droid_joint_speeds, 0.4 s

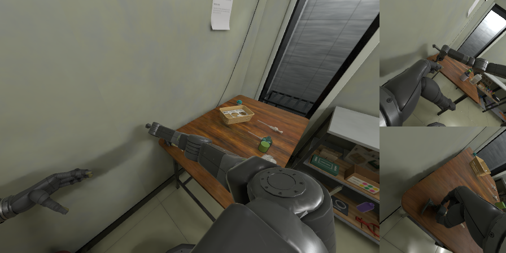R joints 59 18 -53 33 15 -80 93, 611 -382 19, -5 -1 -100, 22 -97 0, 17, tips 15 25 124, 15 70 125, 6 43 74, -10 40 66, -22 39 60. L joints 40 29 -27 79 114 -79 3, 452 83 247, -62 -72 -31, -75 67 -5, 96, tips 15 12 123, 21 -106 124, 4 -106 126, -12 -107 122, -28 -104 102. Torso joints 321. Base. Head -42 38. Camera 68 -58 674, 57 -53 -63, -67 -74 2

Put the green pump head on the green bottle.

[0.00, 0.00, 0.00, 0.00, 0.00, 0.00, 0.00, 0.89, -0.002, 0.011, 0.000, -0.002, -0.006, 0.000, 0.000, 0.000, 0.000, 0.000, 0.000, 0.000, 0.000, 0.000, 0.000, 0.00, 0.00, 0.00, 0.00, 0.00, 0.00, 0.00, 0.00, 0.000, 0.000, 0.000, 0.000, 0.000, 0.000, 0.000, 0.000, 0.000, 0.000, 0.000, 0.000, 0.000, 0.000, 0.000, 0.000, 0.000, 0.000, 0.000, 0.00, 0.00]
